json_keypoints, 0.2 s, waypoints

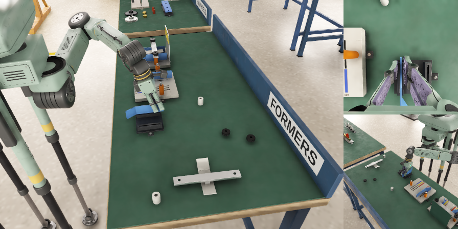R 581 9 51, 28 -3 -96, -8 -100 0, 13. Base. Camera 478 -838 687, 14 77 -63, 98 -21 -4
{"arm": {"points": [547.5, 11.9, 166.6, 582.6, 25.2, 51.4, 579.9, -7.4, 51.5]}, "base": [0.0, 0.0, 0.000]}

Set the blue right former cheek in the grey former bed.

{"arm": {"points": [547.7, 12.1, 166.8, 582.3, 19.1, 51.6, 580.7, -0.8, 51.7]}, "base": [0.0, -0.2, 0.000]}
